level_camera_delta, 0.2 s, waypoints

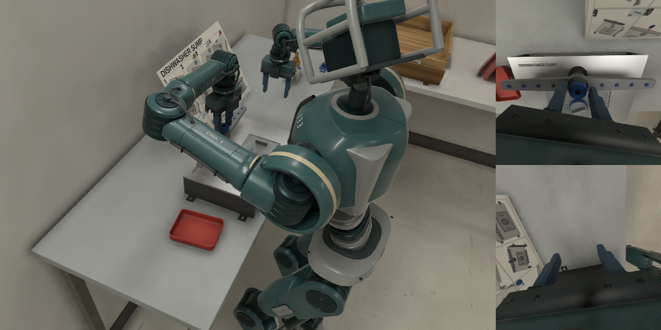R 144 782 1198, 0 100 0, 92 0 -39, 68. L -32 750 951, 1 100 0, 60 0 80, 40. Base. Camera 913, 4 69 72, 100 -6 0

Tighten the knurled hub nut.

R500500500 L499500498500438500499 B500500500
